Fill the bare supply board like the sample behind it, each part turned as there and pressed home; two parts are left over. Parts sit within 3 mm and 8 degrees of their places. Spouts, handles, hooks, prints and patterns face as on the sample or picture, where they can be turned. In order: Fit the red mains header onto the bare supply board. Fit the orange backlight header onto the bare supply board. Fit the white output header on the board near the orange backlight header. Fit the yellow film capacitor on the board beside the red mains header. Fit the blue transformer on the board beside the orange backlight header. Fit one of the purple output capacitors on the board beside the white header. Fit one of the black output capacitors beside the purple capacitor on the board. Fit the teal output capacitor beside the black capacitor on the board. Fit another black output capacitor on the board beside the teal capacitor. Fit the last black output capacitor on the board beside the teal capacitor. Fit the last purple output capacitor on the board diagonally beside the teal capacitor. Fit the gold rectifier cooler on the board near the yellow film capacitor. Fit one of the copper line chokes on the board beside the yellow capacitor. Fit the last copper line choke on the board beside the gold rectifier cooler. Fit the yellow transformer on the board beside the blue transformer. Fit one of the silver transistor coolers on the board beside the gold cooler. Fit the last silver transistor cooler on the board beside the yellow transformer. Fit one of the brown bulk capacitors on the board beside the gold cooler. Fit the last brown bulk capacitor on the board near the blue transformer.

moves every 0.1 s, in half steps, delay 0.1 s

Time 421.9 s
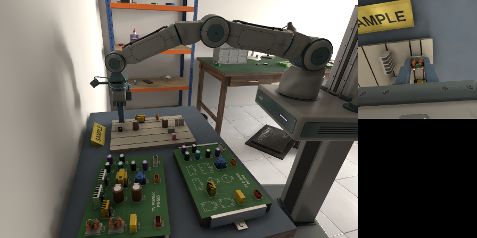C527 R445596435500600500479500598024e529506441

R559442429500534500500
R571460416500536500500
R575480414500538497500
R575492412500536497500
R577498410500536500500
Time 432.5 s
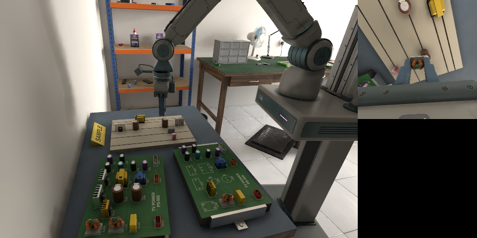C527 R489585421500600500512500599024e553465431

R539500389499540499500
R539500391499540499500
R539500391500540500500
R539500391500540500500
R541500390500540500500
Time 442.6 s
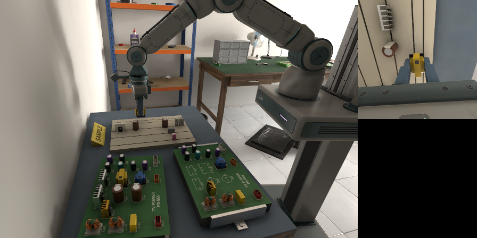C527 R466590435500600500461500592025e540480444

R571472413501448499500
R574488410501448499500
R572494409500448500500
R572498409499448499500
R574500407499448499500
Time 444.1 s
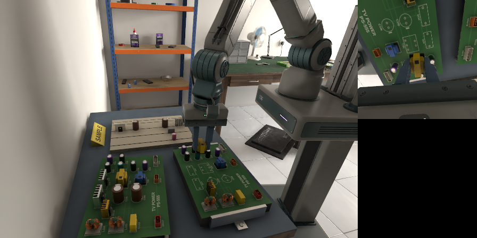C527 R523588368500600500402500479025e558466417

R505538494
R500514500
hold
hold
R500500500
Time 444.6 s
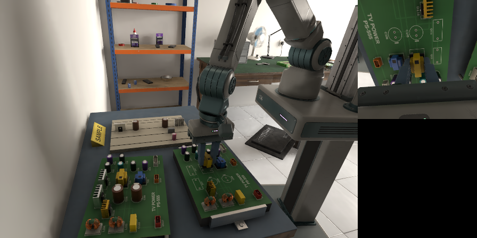C527 R524594366500600500404500473025e556469415

R500504500
R501506499
R500510497
R500510497
R500510500
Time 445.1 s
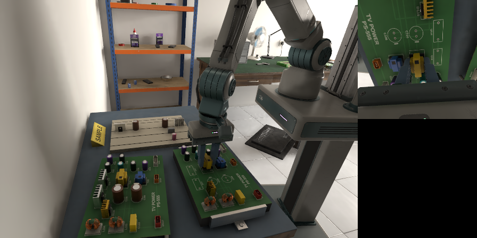C527 R524596366500600500404500473025e555470414

R501510501
R501510501
R501514501
R501518501
R501520501
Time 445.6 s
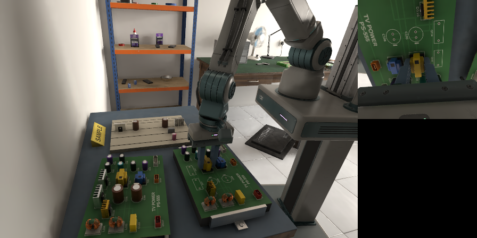C527 R524597366500600499404500473025e555471414

R501524501
R501528501
R499502499
R500502500
hold
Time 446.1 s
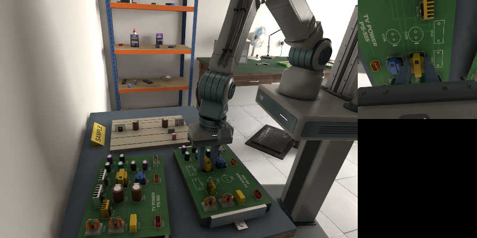C527 R524597366500600500404500473025e555471414

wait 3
R501500501
hold
hold
R501500501500500500510
R501500501501500499506
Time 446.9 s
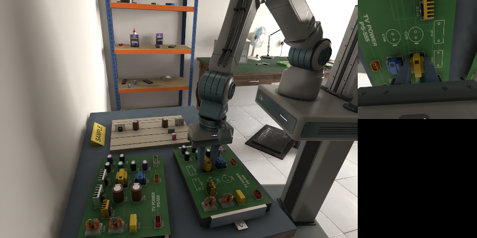C527 R524597366500600500404500473025e555471414

hold
R499498499500500500500
hold
R500500500
hold
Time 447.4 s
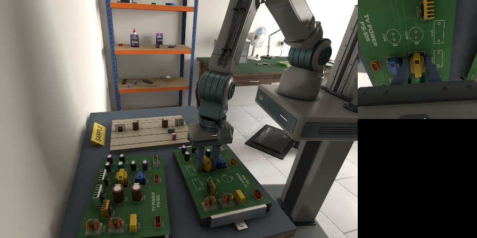C527 R524597366501600500404501473031e555471414

hold
hold
hold
R500480500
R500448500
R485434513500512500500
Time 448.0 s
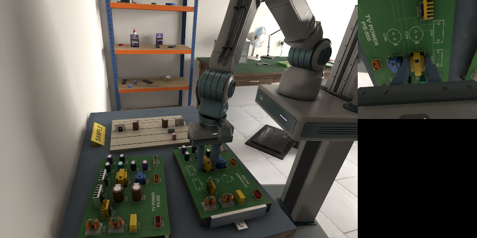C527 R524593365501600500404501473031e557468415

R456448535500534500500
R428472553500550500497
R414490562500554500500
R411498565500552500500
R410500566500550500500
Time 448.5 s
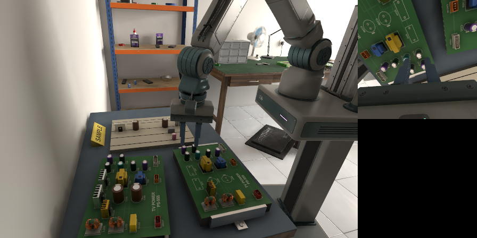C527 R507585378501600500401501512028e554467423

R410500566500548500500
R411500565500548500500
R411500565500550500500
R411500565501550501500
R410500566501548501500
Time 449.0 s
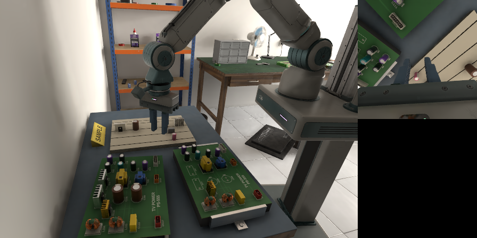C527 R483585394501600500416501554028e546475428

R410500566500548500500
R410500566499550501500
R411502565499550501500
R414508565501550501500
R413518563501548501500
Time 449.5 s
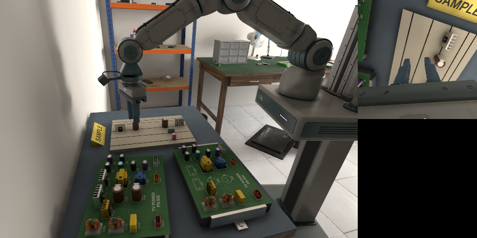C527 R460586411501600500448501585028e536490433

R425528556500546500500
R446538540499540501500
R469534521500528503500
R487518507501514501500
hold
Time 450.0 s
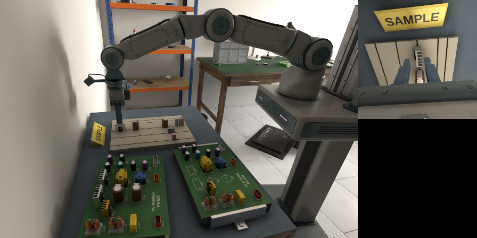C527 R447593420500600500475500597028e530508436

hold
hold
R500520500
R500538500
R500542500
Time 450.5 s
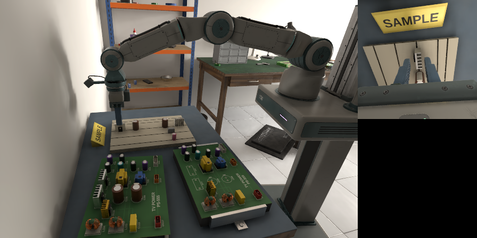C527 R447597420500600500475500597028e529511436

R500528500
R500516500
R500506500499500501472
hold
hold
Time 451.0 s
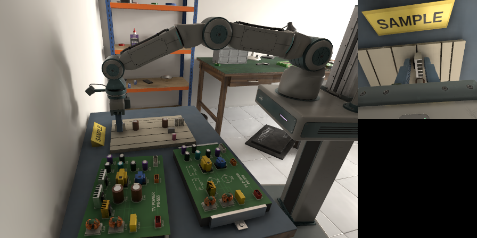C527 R447601419500600499475500597016e529513436

hold
hold
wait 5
R500496500
R500472500500496500500
R504446496500488500500
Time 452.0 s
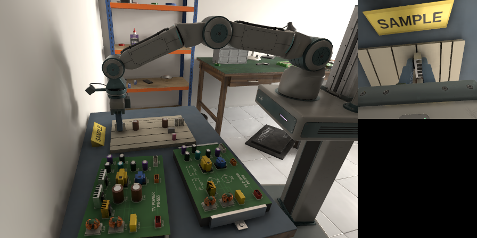C527 R447599419500600499474500597016e529511436

R525432477500474500500
R547434453501462499500
R563448436501454499500
R570468426500452500500
R574484424499454499500
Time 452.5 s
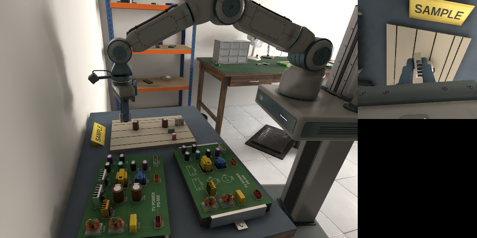C527 R459585408500600500444500583016e536490432

R577492421500454497500
R577496421501454499500
R576500420500454500500
R574500422500454500500
R576500423500454500500
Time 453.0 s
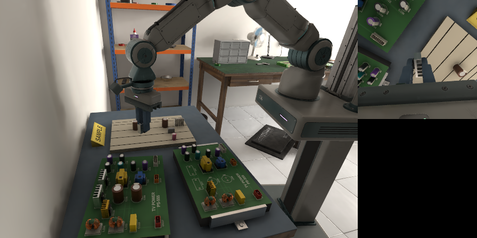C527 R479584388500600500415500553016e545479424

R577498421500454500500
R577500421500454500500
R574500422499454499500
R574500422499454499500
R576498423500454500500
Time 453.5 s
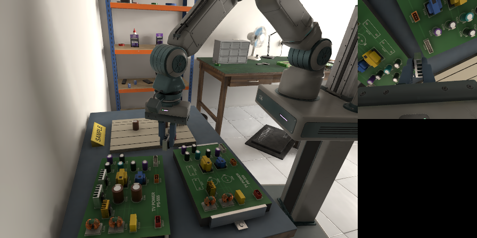C527 R499584367500600499401501514016e551473417

R576502423500454500500
R574512424500454500500
R566526430500456500500
R543542455500468500500
R519552480500482500500
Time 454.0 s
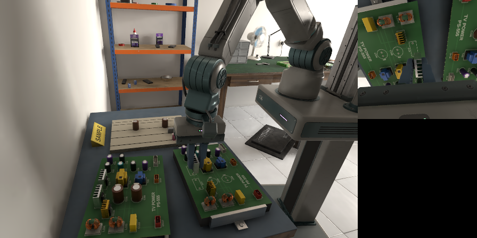C527 R517589350500600500403500476016e555475408

R503536497
hold
hold
hold
hold
R500502500
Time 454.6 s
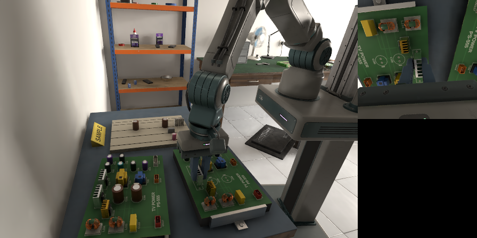C527 R517594350500600500404500473016e554477406

R500506500
R500510500
R500512500
R500512500
R500510500
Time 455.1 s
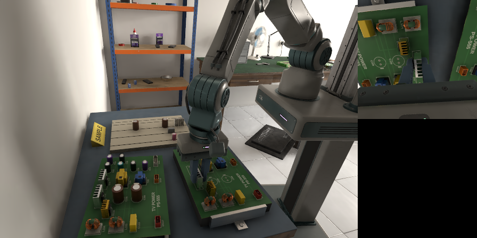C527 R517596350500600500404500473016e553479406

R500510500
R500510500
R500512500
R500518500
R500522500501498499500
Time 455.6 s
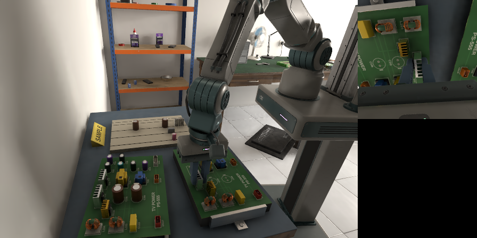C527 R517597349500600500404500473016e553480405

R500526500
R499502499500500500500
hold
hold
hold
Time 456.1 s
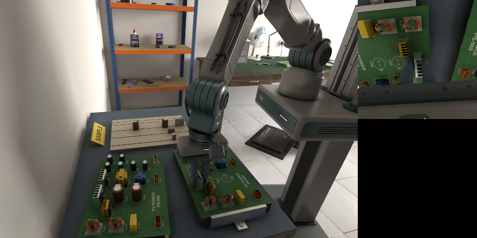C527 R518597349501600500404501473016e553480405

hold
hold
R499500501
hold
R499498501
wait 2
R499498501500500500510
R499498501500500500506
hold
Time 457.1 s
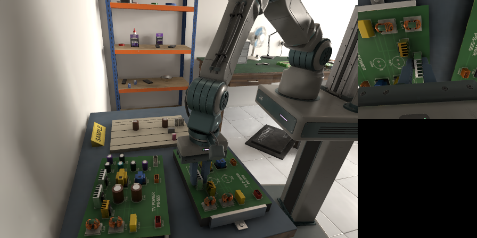C527 R517597350501600500404501473022e553480406

hold
hold
hold
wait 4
R500482500
R500448500
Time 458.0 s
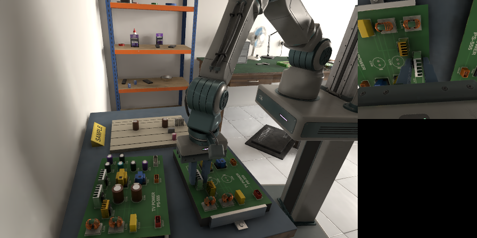C527 R517596350501600500404501473022e553479406

R498432520500514500500
R492446558500538500500
R486472591500556500506
R483490608500560500500
R485498612500556500500
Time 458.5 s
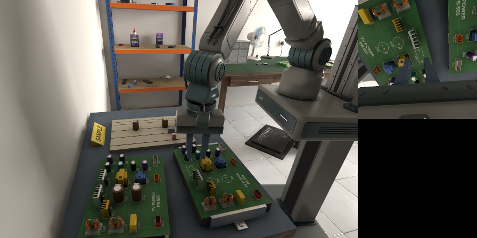C527 R515585365500600499400500506028e557467415

R485500615500556500500
R485500615500556500500
R483500616501554499500
R482500615501554499500
R483500614500554500500
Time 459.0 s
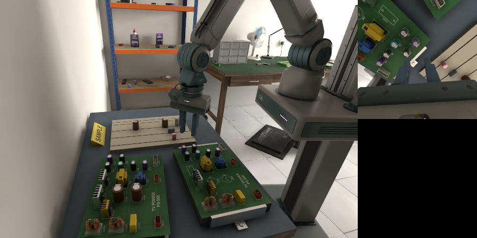C527 R510585395500600500416501554028e559460428

R483500614500554500500
R483502614500556500500
R483508614500556500500
R483518611500554500500
R487530595500552500500
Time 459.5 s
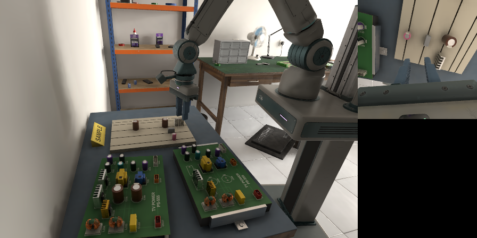C527 R505587424500600499452501588028e558458439

R491542568501546499500
R494538538500534500500
R496520516500516500500
hold
hold
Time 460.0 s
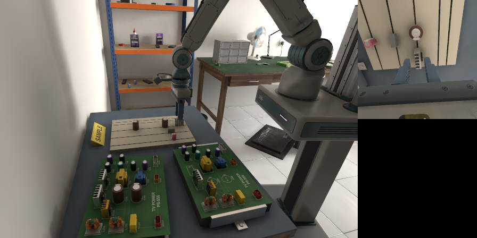C527 R503593435500600499475501597028e553462442

R501500499
R501510501500500500500
R500528503
R499538504
R500536503
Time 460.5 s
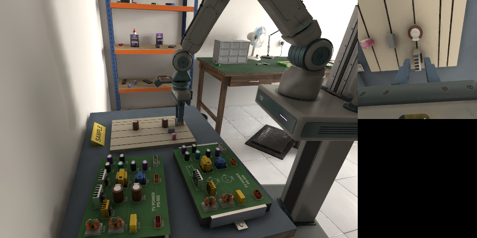C527 R503598435500600499475501597028e551465442

R501522501
R500510500
R499502499500500500472
hold
R500498500
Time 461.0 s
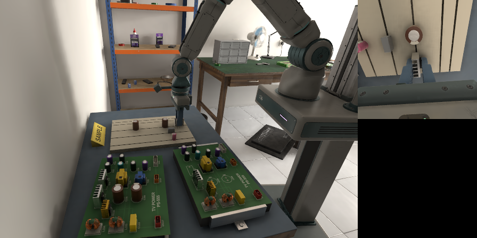C527 R503601435500600499475501597016e549467442

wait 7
R500486500500504500500
R500462500500510500500
R504440484500522500500
R507432455500540500500
R511442425501552499500
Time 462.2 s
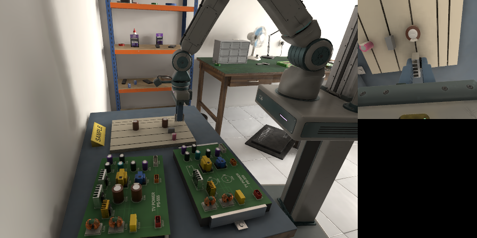C527 R504592433500600499486501599016e556460438

R513460405501556499500
R514478398500558500500
R513488396500558500500
R513494394500558500500
R513498394500558500500
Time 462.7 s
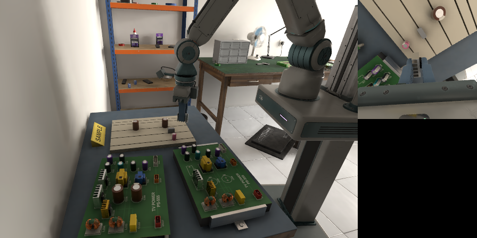C527 R507584408500600500537500593016e564459419

R514500395500558500500
R514500395500558500500
R514500395500558500500
R514500395500558500500
R513506396499556501500
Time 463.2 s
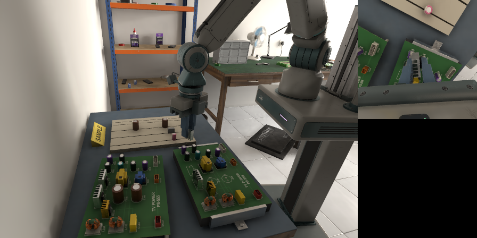C527 R511584381501600500578499562016e571465400

R511520401499556501500
R511536425500548500500
R506550462500530500500
R501544490497514500500
R499524501
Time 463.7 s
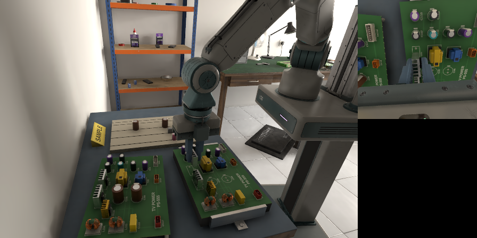C527 R514592362500600500596499528016e573475388

hold
hold
R500500503
R499504504
R497508503501500501500
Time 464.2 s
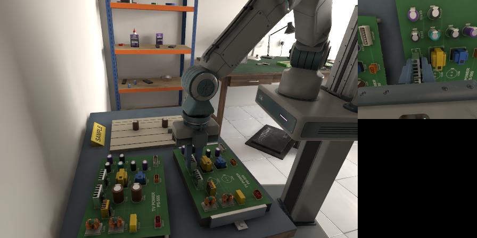C527 R514594363500600499596500527016e572475389

R497510503
R499510501
R500510500
R500510500
R500510500
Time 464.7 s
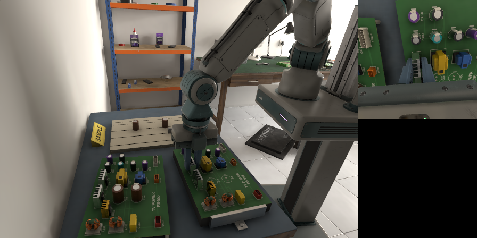C527 R513597363500600500596500527016e571477388

R500512500
R500516500
R500520500
R500524500
R500528500
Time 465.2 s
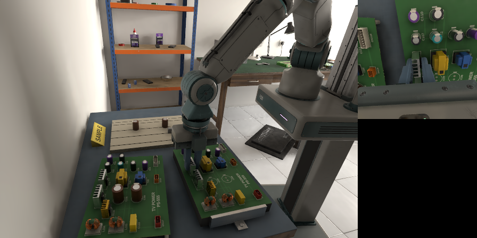C527 R513597363500600500596500527016e571477388

R499502499
R499500499
hold
hold
hold
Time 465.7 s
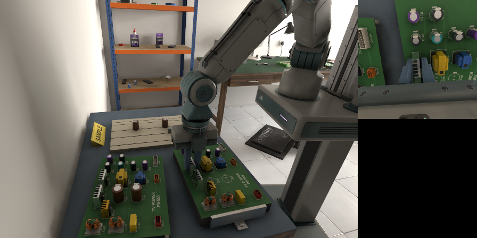C527 R513597363500600500596500527016e571477388

hold
R500498500
hold
R500498500500500500500
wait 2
R500498500500500500510
R500498500500500500506
hold
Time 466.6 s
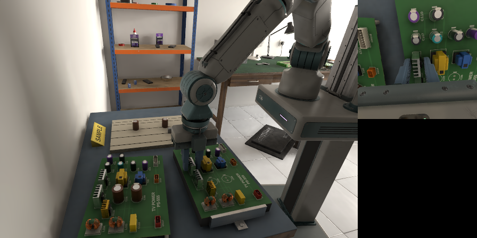C527 R513597363500600500596500527022e571477388

R500500500
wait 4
R500494500
R500464500
R497436506500496500500
R478438529499476501500
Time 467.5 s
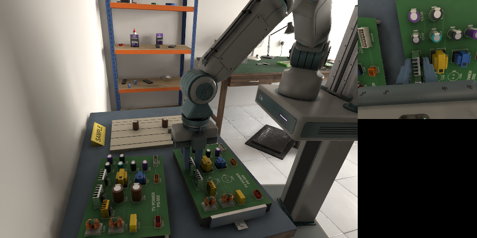C527 R513592363500600500596500527022e573473390

R455460556500452500514
R437482575500442500500
R433494580500444500500
R433500582500446500500
R432500584500446500500
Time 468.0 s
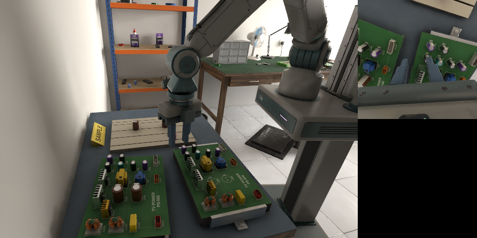C527 R500585378500600500577500564036e562470403

R430500585500446500500
R430498585500446500500
R432500584500446500500
R432500584500446500500
R432500584500446500500
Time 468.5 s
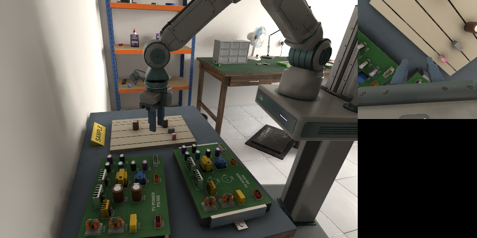C527 R482585400500600500537500593036e549475419

R432502584501444501500
R433510582501444501500
R437520578500446500500
R451532561500452500500
R469538539499462501500
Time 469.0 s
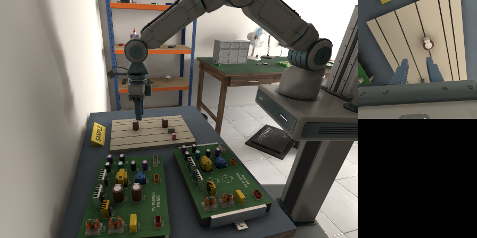C527 R464588421500600500489500599036e538485434

R485526516499476501500
hold
hold
hold
hold
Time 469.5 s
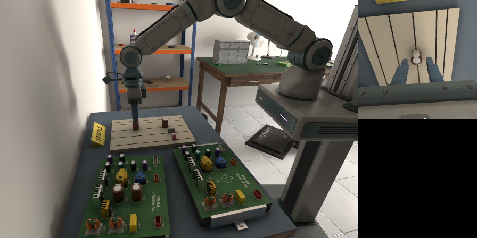C527 R461592424500600499475501597036e536488436

R500518500
R500534497
R500538497
R500526497
hold
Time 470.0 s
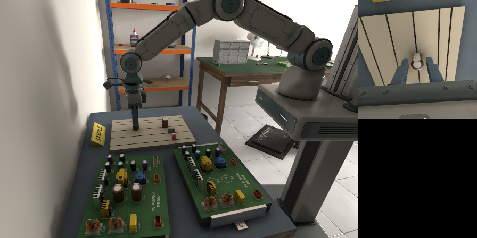C527 R461598424500600499475501597036e535492436

R500504500500500500464
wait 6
R500500500
hold
hold
R500496500
R501470499500506500500
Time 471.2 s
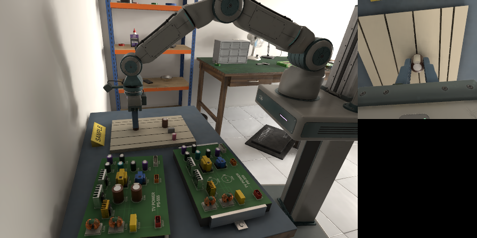C527 R461599424500600499475501597023e535492436

R505442494500514500500
R527428471500530500500
R551436443500542500500
R567452423500550500500
R576470417501550499500
